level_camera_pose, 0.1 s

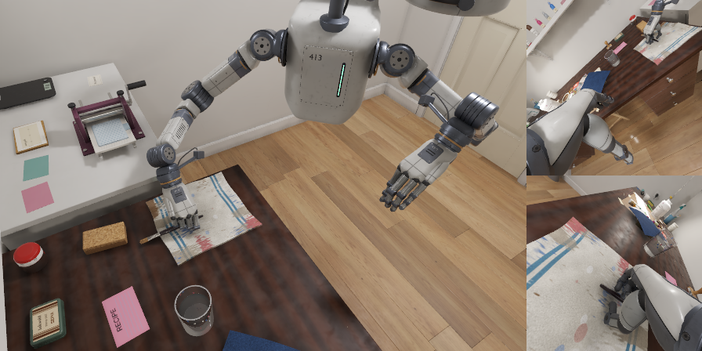R -207 828 623, 0 100 -1, 52 -1 -85, 11, tips 17 28 106, 18 65 107, 6 43 74, -10 40 66, -21 39 59. L 336 590 544, 1 100 0, 87 -1 49, 96, tips 15 12 123, 21 -106 124, 4 -106 125, -13 -107 122, -28 -104 102. Camera 826, 1 71 71, 100 -1 0
R448707406500600499552499415011t500500500i500500500m500500500r500500500l500500500 L584648386501600500587499549096t500500500i500500500m500500500r500500500l500500500

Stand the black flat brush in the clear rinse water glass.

Ri499500501l501500500
